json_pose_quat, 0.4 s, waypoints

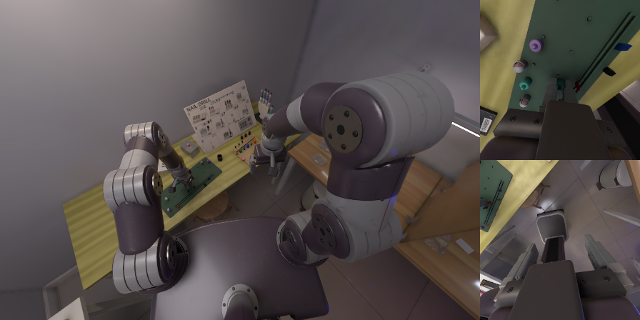R 316 -150 1115, 0 0 -100, 0 -100 0, 94. L 441 215 810, 0 0 -100, -57 -82 0, 15. Base. Camera 12 -9 1673, 53 -8 -84, -14 -99 0
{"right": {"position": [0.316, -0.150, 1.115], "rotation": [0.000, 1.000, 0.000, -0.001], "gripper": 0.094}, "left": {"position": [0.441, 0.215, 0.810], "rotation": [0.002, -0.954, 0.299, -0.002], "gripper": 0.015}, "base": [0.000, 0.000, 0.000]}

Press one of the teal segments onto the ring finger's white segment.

{"right": {"position": [0.317, -0.150, 1.115], "rotation": [0.000, 1.000, 0.000, 0.000]}, "left": {"position": [0.441, 0.219, 0.839], "rotation": [0.001, -0.953, 0.303, -0.001], "gripper": 0.000}}
